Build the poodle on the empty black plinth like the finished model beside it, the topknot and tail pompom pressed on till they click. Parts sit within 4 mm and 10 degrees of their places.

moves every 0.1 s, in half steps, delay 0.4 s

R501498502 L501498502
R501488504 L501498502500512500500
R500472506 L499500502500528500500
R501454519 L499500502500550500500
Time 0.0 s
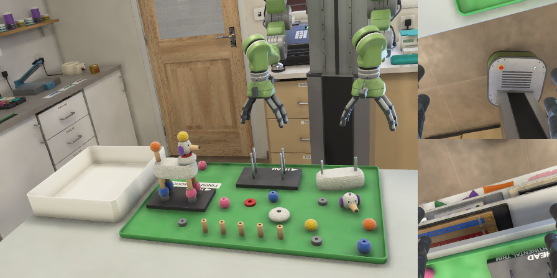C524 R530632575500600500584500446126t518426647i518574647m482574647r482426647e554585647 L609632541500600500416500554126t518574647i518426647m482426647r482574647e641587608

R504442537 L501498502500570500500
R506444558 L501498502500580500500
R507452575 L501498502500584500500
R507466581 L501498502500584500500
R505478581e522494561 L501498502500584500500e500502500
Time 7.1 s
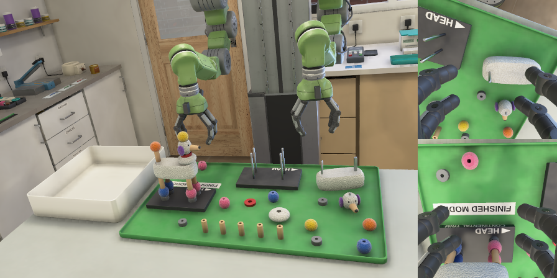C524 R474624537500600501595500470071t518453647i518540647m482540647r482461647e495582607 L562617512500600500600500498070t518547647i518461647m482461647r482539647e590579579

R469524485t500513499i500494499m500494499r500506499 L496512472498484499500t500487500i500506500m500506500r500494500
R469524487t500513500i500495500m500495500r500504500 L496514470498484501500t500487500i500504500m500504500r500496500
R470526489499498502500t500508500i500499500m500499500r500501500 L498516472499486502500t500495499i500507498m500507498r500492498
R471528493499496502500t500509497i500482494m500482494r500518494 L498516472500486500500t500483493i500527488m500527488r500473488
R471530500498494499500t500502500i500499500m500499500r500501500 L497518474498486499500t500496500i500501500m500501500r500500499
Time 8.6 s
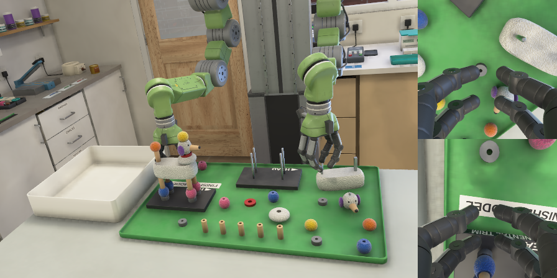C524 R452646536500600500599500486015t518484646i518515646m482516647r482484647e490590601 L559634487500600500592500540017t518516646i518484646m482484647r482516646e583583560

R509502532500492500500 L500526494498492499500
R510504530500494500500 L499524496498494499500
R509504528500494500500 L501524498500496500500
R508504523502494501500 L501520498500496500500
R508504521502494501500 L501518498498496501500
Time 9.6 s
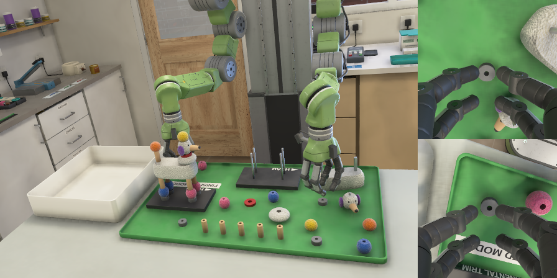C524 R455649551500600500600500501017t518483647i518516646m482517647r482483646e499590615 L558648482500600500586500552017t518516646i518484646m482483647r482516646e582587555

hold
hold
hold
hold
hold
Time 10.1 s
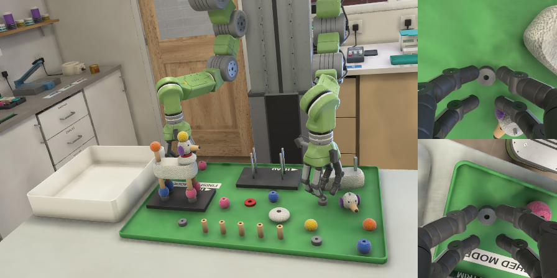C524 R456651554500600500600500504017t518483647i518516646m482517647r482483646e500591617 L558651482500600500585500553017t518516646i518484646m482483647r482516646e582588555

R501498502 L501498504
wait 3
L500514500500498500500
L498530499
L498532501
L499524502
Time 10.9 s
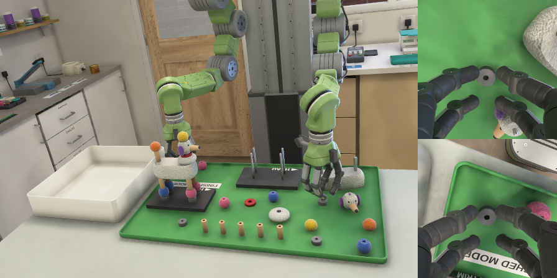C524 R456651554500600500600500504017t518483647i518516646m482517647r482483646e500591617 L558651482500600500585500553017t518516646i518484646m482483647r482516646e582588556

L501512502
hold
hold
Lt500498500i500502500m500503500r500498500
Lt500495500i500504500m500505500r500496500
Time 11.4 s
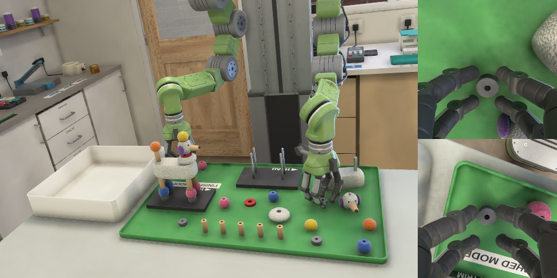C524 R456651554500600500600500504017t518483647i518516646m482517647r482483646e500591617 L558657482500600500584500554017t518516646i518484646m482483647r482516646e582589555

Lm500505500r500495500
Lt500495500i500504500m500506500r500495500
Lt500495500i500504500m500506500r500495500
Lt500495500i500504500m500506500r500495500
L501500502t500495500i500504500m500506499r500495500
Lt500496500i500504500r500495500
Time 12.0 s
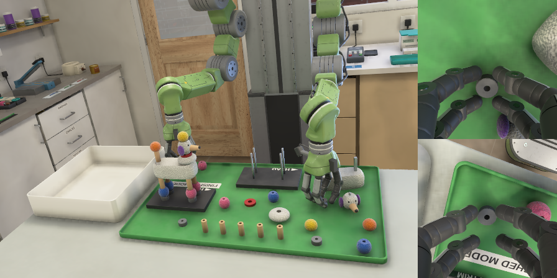C524 R456651554500600500600500504017t518483647i518516646m482517647r482483646e500591617 L558658482500600500584500554009t518512646i518487646m482488647r482513646e582590555

Li500505500m500503500
Lt500499499i500501499m500502499r500498499
Lt500494497i500507496m500509496r500492496
Lt500491496i500512494m500514493r500487494
L500496500t500491496r500487494
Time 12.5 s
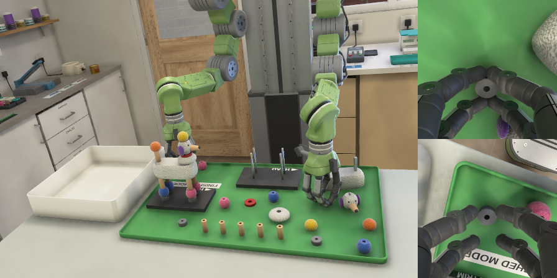C524 R456651554500600500600500504017t518483647i518516646m482517647r482483646e500591617 L558658482500600500584500554000t518506647i518491647m482494647r482507647e582590555

L499482502i500512495m500514494r500487494
L499466504500502500500t500492496r500487494
L497448510500508500500i500513495
L495432517500514500500t500491496m500514493
L485424535500522500500i500514494m500515493r500485493
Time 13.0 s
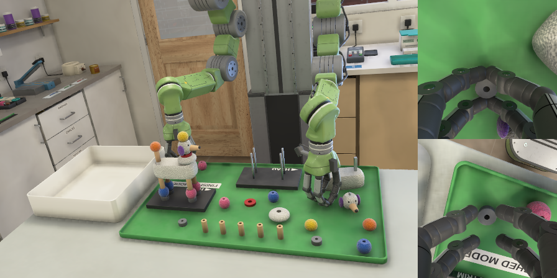C524 R456651554500600500600500504017t518483647i518516646m482517647r482483646e500591617 L558657482500600500584500554000t519504646i518493646m482495647r482506646e582590555

L476424553500528500500t500489495i500515493m500517492r500484492
L471434569502530501500i500516492m500518491r500483492
L467444576502532499500
L463454583502534499500
L462464585502534501500
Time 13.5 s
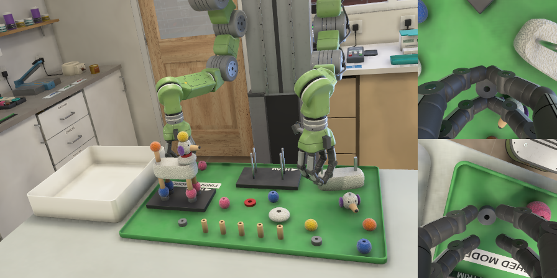C524 R456651554500600500600500504017t518483647i518516646m482517647r482483646e500591617 L556643486500600499589501545000t519504646i518493646m482495647r482506646e582586559

L465474582502532501500
L467482576502532501500
L471492564502530501500
L478502554502526499500
L485510537502522499500
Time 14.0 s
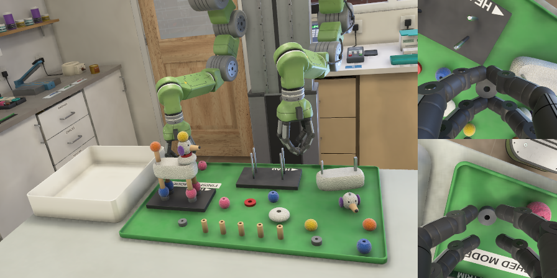C524 R456651554500600500600500504017t518483647i518516646m482517647r482483646e500591617 L545628508500600499599500513000t519504646i518493646m482495647r482506647e584582572

L491514522502518501500
L497510510
hold
hold
hold
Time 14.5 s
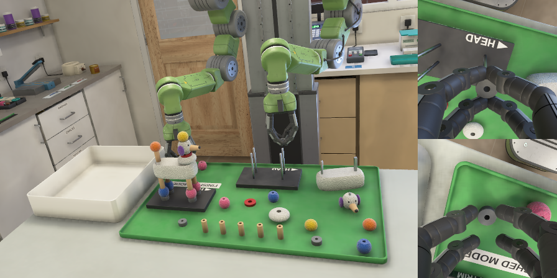C524 R456651554500600500600500504017t518483647i518516646m482517647r482483646e500591617 L539627522500600500599499489000t519504646i518493646m482495647r482506647e587582579

L499506502
L499512502
L500512500
L502508501
L501508502
L501510502
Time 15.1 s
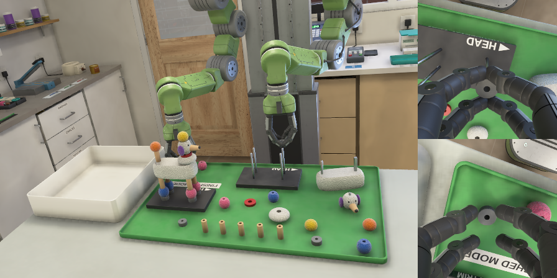C524 R456651554500600500600500504017t518483647i518516646m482517647r482483646e500591617 L538629523500600500599500486000t519504646i518493646m482495647r482506647e588583579

L501512502
L501516502
Re500498500 L502528501e502520501
L501500502
hold
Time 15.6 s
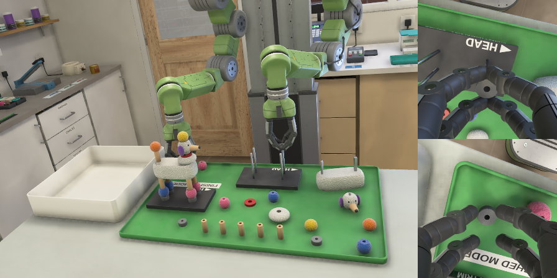C524 R456651554500600500600500504017t518483647i518516646m482517647r482483646e500591617 L538632523500600500599500486000t519504646i518493646m482495647r482506647e588584580

L501490502
hold
hold
hold
hold
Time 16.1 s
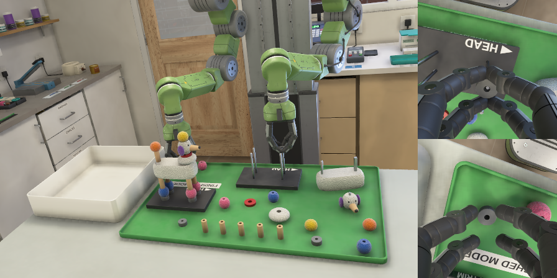C524 R456651554500600500600500504017t518483647i518516646m482517647r482483646e500590617 L538634523500600500599500486000t519504646i518493646m482495647r482506647e588586580

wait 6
R500512500 L500512500
R500526500 L500528500
R500528500 L500546500
R502522501 L502560501
R502514501 L502568501
R502508501 L502564501
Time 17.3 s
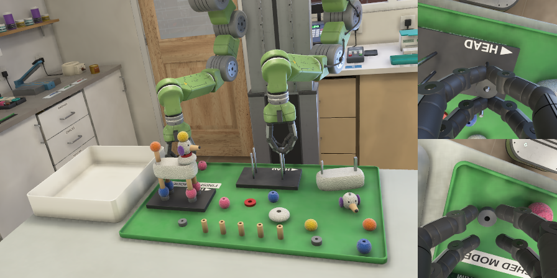C524 R456652554500600500600500504017t518483647i518516646m482517647r482483646e500591617 L538635523500600500599500486000t519504646i518493646m482495647r482506647e588586580

R499506502 L499542502
R501504502 L499520502t500491496i500514494m500515493r500485493
Lt500492496i500511495m500512494r500487494
hold
hold
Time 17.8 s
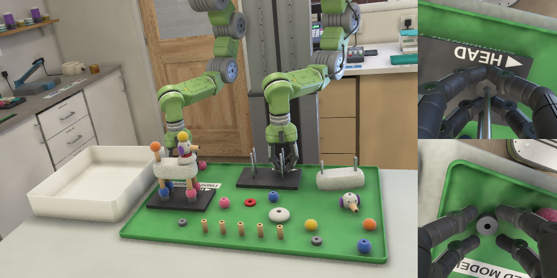C524 R456657553500600500600500504017t518483647i518516646m482517647r482483646e500592617 L538652522500600500599500487000t519504646i518493646m482495647r482506647e589592580

Rt500505500i500495500m500495500r500504500 L502500501t499494497i500510496m500511495r500489495
Lt499501498i500503497m500502497r500497497
Rt500505500i500495500m500494500r500504500 Lt500508500i500495500m500493499r500506499
Rt500505500i500495500m500494500r500505500 Lt500510500i500492500m500490500r500509500
Rt500505500i500495500m500494500 Lt500508501i500492501
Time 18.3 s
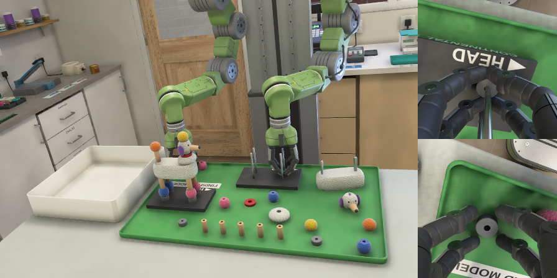C524 R456658554500600500600500504017t518483647i518516646m482517647r482483646e500593617 L538654522500600500599500486000t519504646i518493646m482495647r482506647e589593580

Rt500505500i500495500m500494500r500505500
Rt500505500i500495500m500495500r500505500
Rr500505500
Rt500503499i500496498m500495498r500503499
Rt500508497i500489495m500489495r500510496
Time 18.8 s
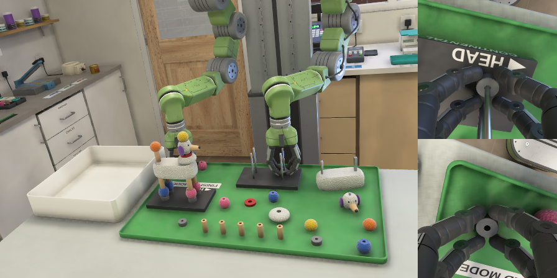C524 R456658554500600500600500504001t518492647i518509647m482508647r482490646e500593617 L538654522500600500599500486012t519514646i518486646m482486647r482514646e589593581

Rt500511495i500484493m500485492r500514493
Rt500513493i500481490m500482490r500518491
R501492498t500511494i500483492m500484492r500515492 L501488502
R502476494t500512494i500482491m500483491r500516492 L501468502
R509464478501500498500r500517492 L501444502
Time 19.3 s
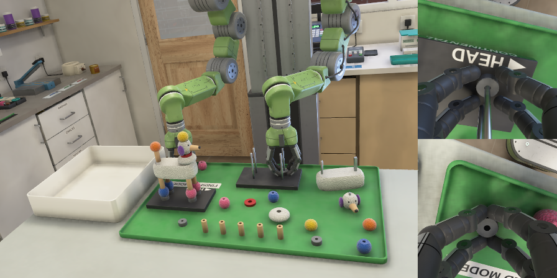C524 R456658554500600500600500504000t519494647i518507647m482505647r482493647e500593617 L538654522500600500599500486014t519515647i518485646m482485647r482515647e589593580

R522460454 L500422500
R536458435 L500414494t500506500i500495500m500495500r500505500
R551456427 L497412482t500511500i500489500m500489500r500511500
R566456432 L494436457
R578454442 L493474425
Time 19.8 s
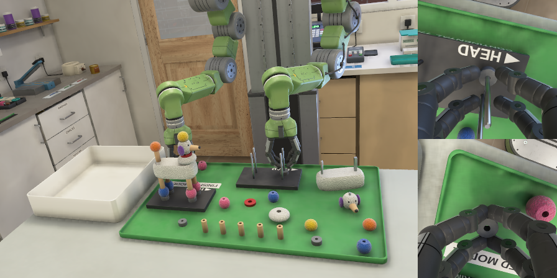C524 R457654551500600500600500504000t519495647i518506647m482504646r482494646e499592616 L538647523500600500599500486014t519515647i518485646m482485647r482515647e589591581

R585456452 L492504406
R590458462 L492518402
R597462475498502499500 L495522403498500501500
R601462484498506499500 L500524402493502502500
R599466496501510498500 L503524405489504501500
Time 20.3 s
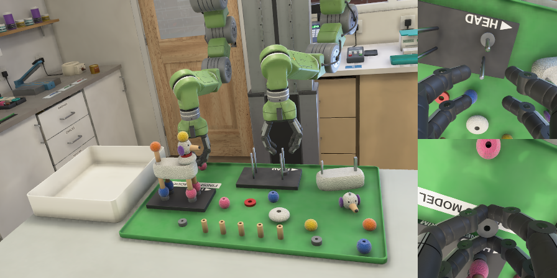C524 R474641532500600501600500504000t519495647i518506647m482504647r482494646e495589606 L537630510500600500599500486035t519526647i518474646m482474647r482526647e583583573

R593470503501514498500 L505522406485506502500
R584478506499514498500 L506522404482508503500
R568486510499514498500 L508522402482508503500
R551492511501512498500 L510520403482506503500
R539498509501512498500 L514518404482508505500
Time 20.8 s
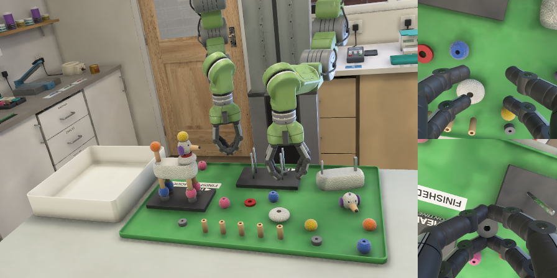C524 R501631527499600500600501499000t519495647i518506647m482504647r482494646e497587602 L536636483500600497599500485036t519526647i518474646m482474647r482526647e574583553

R523502507501508498500 L515520408480508504500
Re500492500 L517520415480508504500e503502461
L515522427480508504500
L516524440480508504500
L512528460484508504500
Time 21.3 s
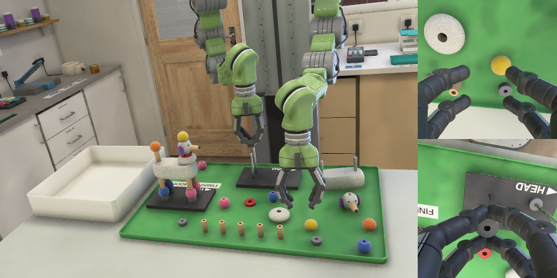C524 R516628529500600500599500487000t519495647i518506647m482504647r482494646e500587602 L539642456496599484597501477036t519526647i518474646m482474647r482526647e572582539

L508530479489506503500
L503522490491502503500
hold
hold
hold
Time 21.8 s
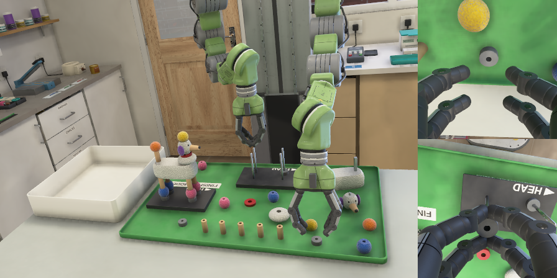C524 R517628529501600500599499486000t519495647i518506647m482504647r482494646e500586602 L543649439491595471596500471036t519526647i518474646m482474647r482526647e573582531

hold
R503506505
R503510505 L501500502
R501510504
R501508502
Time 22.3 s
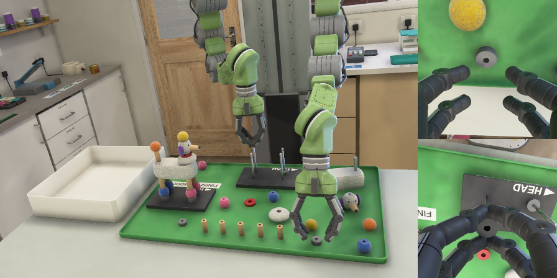C524 R517628529501600500599499486000t519495647i518506647m482504647r482494646e500586602 L543651438490594468596500470036t519526647i518474646m482474647r482526647e574583531

R501508502
R499510502
R499512502
R499516502
R501528502
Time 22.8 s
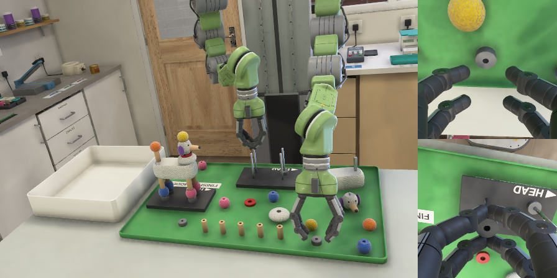C524 R517631530501600500599499486000t519495647i518506647m482504647r482494646e500587603 L543651438490594468596500470036t519526647i518474646m482474647r482526647e574583532

R501540502
R499554502t500509496i500487494m500487494r500512495 L499498502
R499564504 L499500502
R499562502i500486493r500513494 L499512504499502498500
R499552502t500511495i500484493m500485493r500514493 L496524505
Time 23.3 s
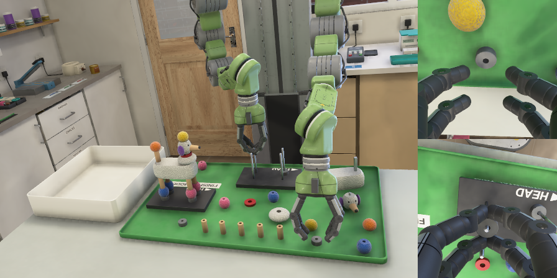C524 R517636530501600500599499486000t519495647i518506647m482504647r482494646e500590603 L543651438490594468596500470036t519526647i518474646m482474647r482526647e574583532

R499532502t500512494i500483491m500483491r500516492 L497526503
R499516504i500482491 L499518502
R501506502 L501508504
hold
Rm500483491r500517492 L501500502
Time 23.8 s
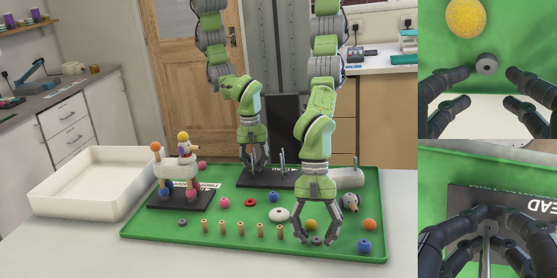C524 R517651530501600500599500486000t519495647i518506647m482505647r482494647e499596604 L543654438490594467595499470036t519526647i518474646m482474647r482526647e574584531

R499498502
Rr500516492 Lt500497500i500502501m500504500r500497500
Rt500507496i500488494m500489494r500510494 L499500502t500495500i500504501m500506500r500495500
Rt500497499i500500498m500501498r500500498 Lt500495500r500495500
Rt500491500i500508500m500510500r500492500 Lt500495500i500505500m500506500r500495500
Rt499491500i500509500r500492501 Lt500495500i500506500m500506500r500495500
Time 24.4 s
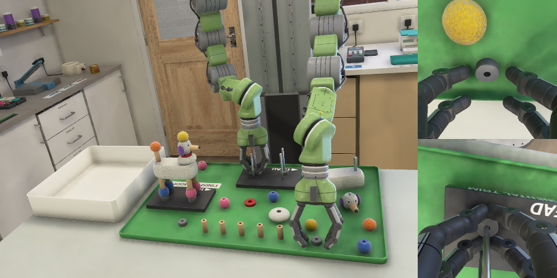C524 R517654530501600500599499486000t519495647i518506647m482504647r482494646e499597605 L543656438490594467595499470036t519526647i518474646m482474647r482526647e574584531

Ri500508501m500508501 Lt500495500i500507500m500506500r500495500
Rt500497500 Lt500495500m500506500r500495500
Lt500495500i500507499m500506500r500495500
Lt500500499i500503499m500506500r500495500
Lt500501500m500506500r500495500
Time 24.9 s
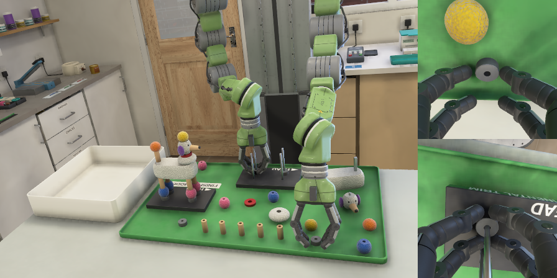C524 R517654530501600500599499486007t519488646i518511646m482511646r482488646e499597605 L542656438490594467595500470027t519519647i518476647m482482647r482520647e573584531

Lm500506500r500495500
Li500503499m500506499r500495500
Lr500495500
Li500502500r500495500
Lt500495498i500506498m500505498r500496498
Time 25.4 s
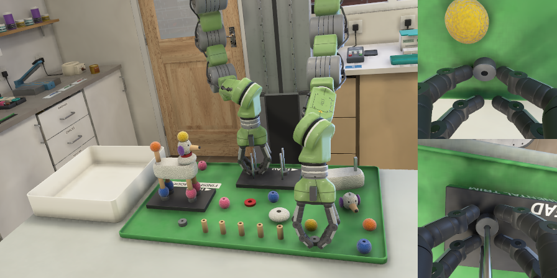C524 R517654530501600500599499486014t519485646i518515647m482515647r482485647e499597605 L542656438490594467595500470023t519516647i518477647m482490647r482513647e573584531

Lt500491497i500513496m500511495r500490495
Lt500488495i500519493m500517491r500485491
Lr500485492
R501496502 Lt500489496i500519494
R501476502 L501500502500500500500i500518494m500516492r500485493
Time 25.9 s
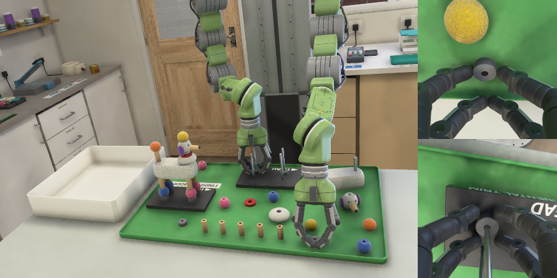C524 R517654530501600500599499486014t519485646i518515647m482515647r482485647e499597605 L542656438490594467595500470023t519516647i518477647m482494647r482508647e573584531

R499454502499502502500 L501498502499500502500
R499432502 L501484502
R502412501t500497500i500503500m500503500r500497500 L501466504500500500500
R501402496t500494500i500506500m500507500r500493500 L498444514500498500500t500492497i500513496m500511495r500490495
R496406484i500506500m500506500 L497434530500496500500t500495498i500508498m500507497r500494497
